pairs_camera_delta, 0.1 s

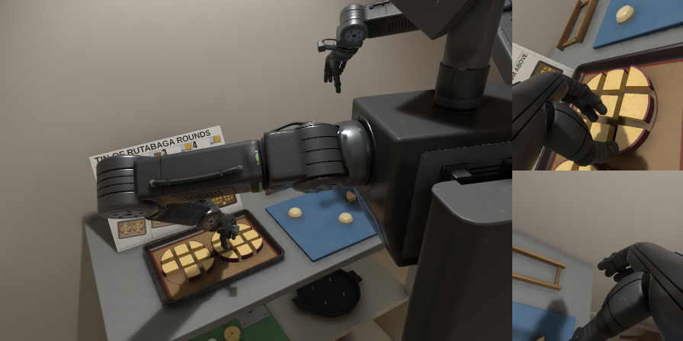R 218 -245 1070, 6 86 51, -13 -50 85, 81, tips 13 -10 103, 18 89 104, 3 90 105, -11 90 102, -24 88 86. L -78 198 1056, 5 85 52, -29 51 -81, 31, tips 12 -17 104, 20 -61 106, 5 -61 105, -8 -34 51, -18 -33 47. Base. Camera 781, -6 -86 -51

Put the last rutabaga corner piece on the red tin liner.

R: position x=+0 y=+0 z=+0 rotation rx=+0.0 ry=-0.1 rz=+0.1 | L: position x=+0 y=-8 z=-6 rotation rx=-0.1 ry=+0.1 rz=+0.0 grip=+1 thumb thumb_x=+0 thumb_y=+0 thumb_z=+0 index index_x=+0 index_y=+0 index_z=+0 middle middle_x=+0 middle_y=+0 middle_z=+0 ring ring_x=+0 ring_y=+0 ring_z=+3 little little_x=+1 little_y=+0 little_z=+1 | base forward=+0 left=+0 turn_left=+0.0
